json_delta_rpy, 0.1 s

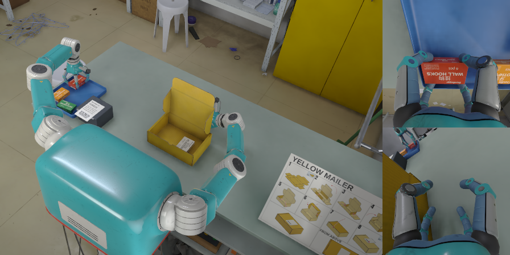R 633 18 852, 9 89 -44, 29 -45 -84, 70, tips 0 -41 123, 42 0 123, 0 42 123, -42 0 123. L 498 642 830, 1 0 -100, -70 -72 -1, 68, tips 0 40 123, 41 0 123, 0 -42 123, -43 0 123. Base. Camera -456 -499 2072, 61 30 -73, 53 -85 9

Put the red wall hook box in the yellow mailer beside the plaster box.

{"left": {"position": {"x": -0.1, "y": -7.8, "z": 15.1}, "grip": 0.42}}
